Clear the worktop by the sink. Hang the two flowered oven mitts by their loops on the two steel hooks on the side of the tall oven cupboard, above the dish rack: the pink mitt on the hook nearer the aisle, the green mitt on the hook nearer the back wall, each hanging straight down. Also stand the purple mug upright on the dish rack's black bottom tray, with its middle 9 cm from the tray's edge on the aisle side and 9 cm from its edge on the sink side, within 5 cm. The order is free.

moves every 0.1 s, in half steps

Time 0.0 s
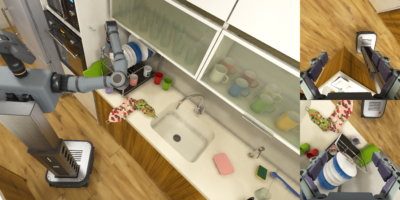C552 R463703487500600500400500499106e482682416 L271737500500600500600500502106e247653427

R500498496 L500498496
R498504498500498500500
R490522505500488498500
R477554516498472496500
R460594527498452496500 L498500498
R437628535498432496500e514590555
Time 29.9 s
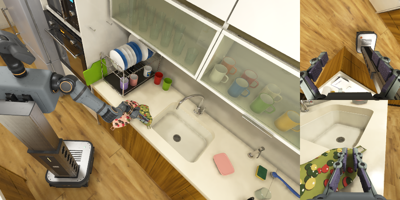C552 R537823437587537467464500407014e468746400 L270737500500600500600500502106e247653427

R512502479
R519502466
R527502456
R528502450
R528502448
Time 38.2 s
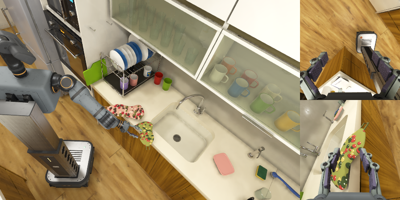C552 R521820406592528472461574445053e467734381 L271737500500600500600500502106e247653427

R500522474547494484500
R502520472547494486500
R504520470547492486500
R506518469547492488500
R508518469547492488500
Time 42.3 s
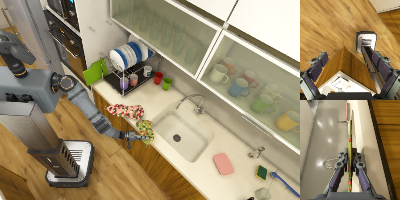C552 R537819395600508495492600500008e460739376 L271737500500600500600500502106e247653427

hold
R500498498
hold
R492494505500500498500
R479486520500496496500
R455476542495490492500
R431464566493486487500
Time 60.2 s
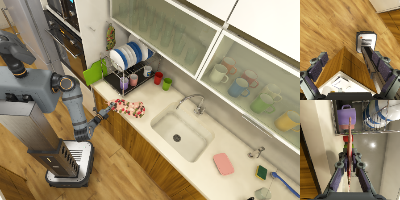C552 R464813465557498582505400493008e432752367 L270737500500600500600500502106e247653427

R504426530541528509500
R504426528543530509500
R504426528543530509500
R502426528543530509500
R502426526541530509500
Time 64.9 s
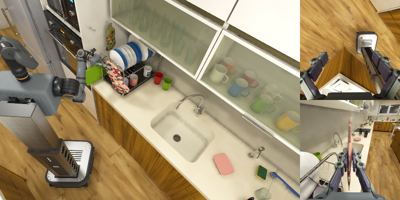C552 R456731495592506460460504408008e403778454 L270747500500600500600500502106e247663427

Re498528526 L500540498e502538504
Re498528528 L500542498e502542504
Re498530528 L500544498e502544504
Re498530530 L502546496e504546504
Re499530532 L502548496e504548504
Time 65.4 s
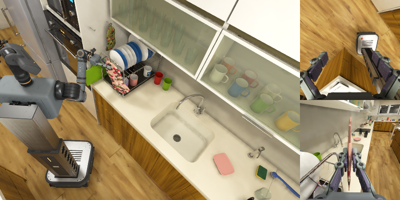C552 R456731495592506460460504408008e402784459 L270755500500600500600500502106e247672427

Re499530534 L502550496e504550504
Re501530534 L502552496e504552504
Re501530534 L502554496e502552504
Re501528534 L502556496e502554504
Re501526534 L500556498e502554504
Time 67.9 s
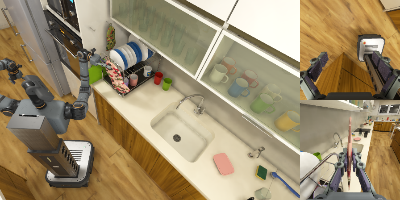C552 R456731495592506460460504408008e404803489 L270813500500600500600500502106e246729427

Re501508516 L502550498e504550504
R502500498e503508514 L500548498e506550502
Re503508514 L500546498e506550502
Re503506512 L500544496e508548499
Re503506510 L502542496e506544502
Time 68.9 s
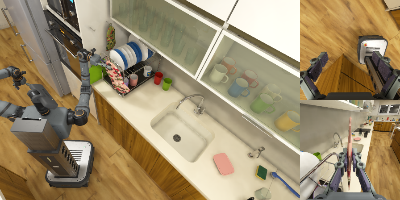C552 R456731495592506460460504408008e405805493 L270831500500600500600500501106e247747427

Re502502502 L500524496e502524504
Re502502502 L502522496e502520504
Re500502502 L502518496e502518504
L502516498e504514504
L500512498e504512504
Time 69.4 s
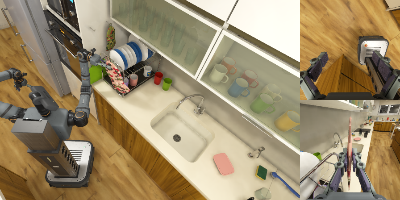C552 R456731495592505460460504408008e405805493 L270836500500600500600500502106e247752427

L500508498
R502500498 L500506498
hold
hold
hold
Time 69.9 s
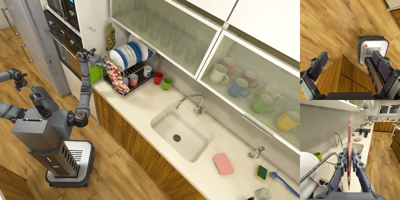C552 R456731495592505460460504408008e405805493 L270837500500600500600500502106e247753427

R500496496
R492482495502498502500
R479460494506496504500
R459428493510490505500
R441402493513486507500
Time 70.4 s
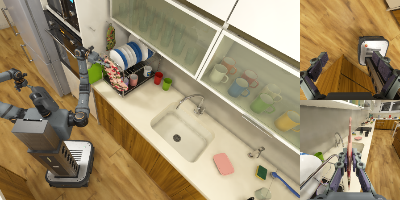C552 R452724495592509463462506408008e403799493 L270837500500600500600500502106e247753427

R429382494511480507500
R423374494508474505500
R423370494504466504500
R423372496502458500500
R428376498500452498500
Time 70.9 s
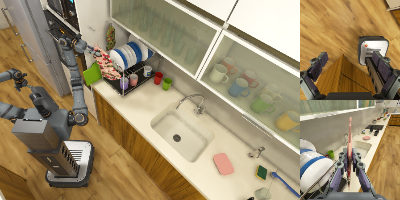C552 R437700495597514483481509402008e394771485 L270837500500600500600500502106e247753427

R432384503498450496500
R441398509498448496500
R447414516498446498500
R454430522500446500500
R458442527504446502500
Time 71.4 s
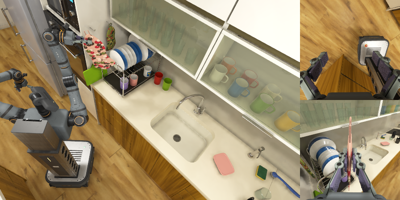C552 R425681498598514517516508402008e389750468 L270837500500600500600500502106e247753427

R460456531508446505500
R461468535511446507500
R459480541513448511500
R458494549513448511500
R461518561511450513500
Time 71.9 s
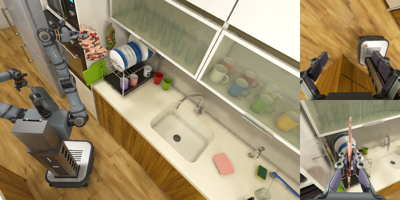C552 R417676505586516548545516412008e389743458 L270837500500600500600500502106e247753427

R468542573507450513500
R484574579503454514500
R502600580497458512500
R524620572491464509500
R537622565484470505500
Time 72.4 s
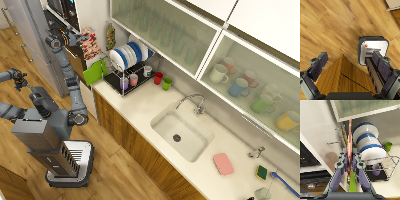C552 R414694522563523574571522433008e390758475 L270837500500600500600500502106e247753427

R545602565480476504500
R544574569476482504500
R542542573476488506500
R536518571476490506500
R530502556482494505500
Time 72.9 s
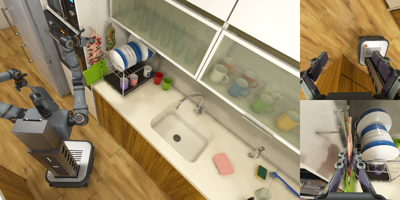C552 R422706536554535576577515438008e398766483 L270837500500600500600500502106e246753427

R523498538
R516496519496498502500
hold
hold
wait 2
R500498498
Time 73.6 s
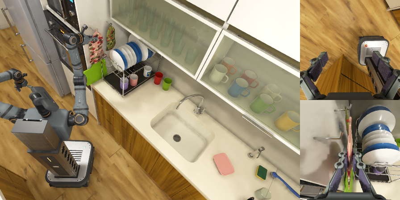C552 R425706541552540575578513439008e401762481 L270837500500600500600500502106e247753427

R498500502
R494502504500500498500
R492504507498500496500
R492506507
R492506507498500496500
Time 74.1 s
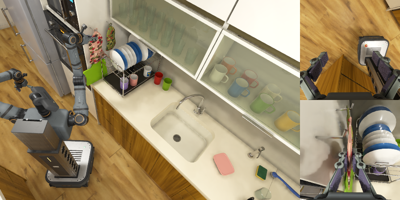C552 R424707542553540575578511439008e400762481 L270837500500600500600500502106e247753427

R492506507496500496500
R492506507496500494500
R492506507496500494500
R491506507496500494500
R502496496500500500500
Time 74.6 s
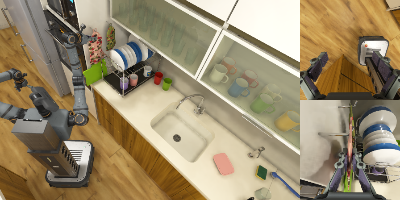C552 R422708544554540574578507438008e399763481 L270837500500600500600500502106e247753427

hold
hold
hold
hold
hold
R502496496500500498500
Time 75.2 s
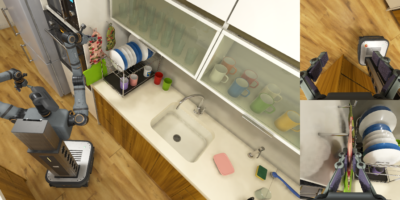C552 R422708544554541574578508438008e399763481 L270837500500600500600500502106e246753427

R500498496
R498500496
R496504498500500496500
R494506500498500496500
R494508502496500494500
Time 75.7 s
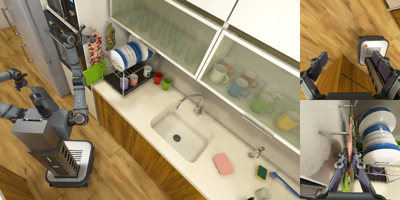C552 R422709544555540573578506438008e399763481 L270837500500600500600500501106e247753427

R496508504496502494500
R496506504496502494500
R494504504495502492500
R494506504
R496508502498500496500
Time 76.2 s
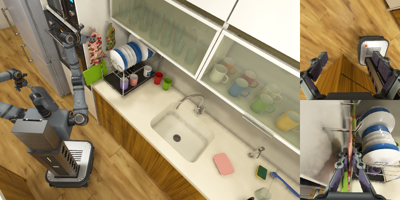C552 R420710545557540571578501437008e397764481 L270837500500600500600500502106e247753427

R500512502498500498500
R502514500
R502514498
R502510498500502500500
hold
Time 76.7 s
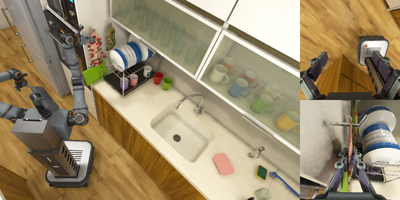C552 R420713546558540571578499437008e396767483 L270837500500600500600500502106e247753427

hold
hold
R502500498500500500520
R502498498
R497492490
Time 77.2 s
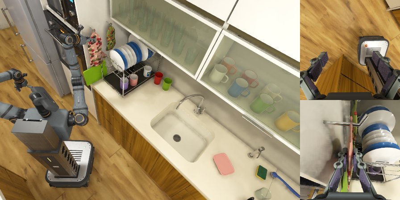C552 R420713546558540571577499437011e396767483 L270837500500600500600500502106e247753427

R491486483
R479478466
R470472454
R468462444504502502500
R473452440508504501500
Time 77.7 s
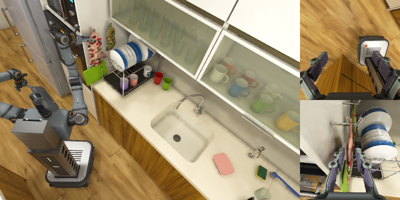C552 R414708539559540571577500436029e393764480 L270837500500600500600500502106e247753427

R485440435518508503500
R498430430528512504500
R508424425537516505500
R512426425537516507500
R509438435533514505500
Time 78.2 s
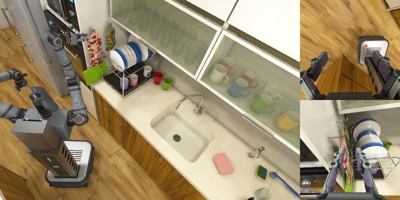C552 R413694525564527572571515431029e391759476 L270837500500600500600500502106e247753427

R508454447524510504500
R505472467514506503500
hold
hold
hold
hold
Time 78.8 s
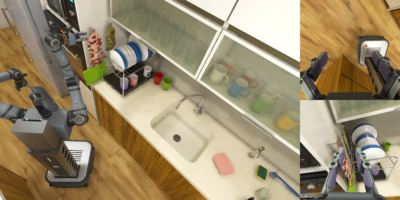C552 R414690520566522572568522430029e390757474 L270837500500600500600500502106e247753427

hold
hold
R506500498
hold
hold
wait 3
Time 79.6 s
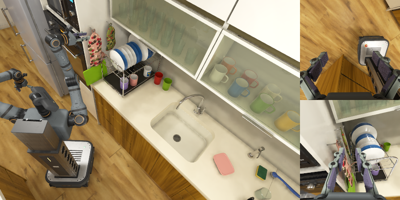C552 R414690520566522572568522430029e390757474 L270837500500600500600500502106e247753427

hold
hold
hold
hold
hold
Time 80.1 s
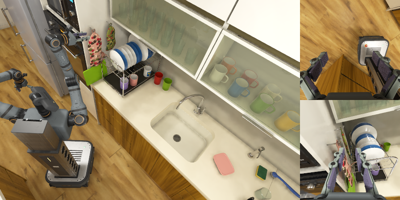C552 R414690520566522572568522430029e390757474 L270837500500600500600500502106e247753427

done
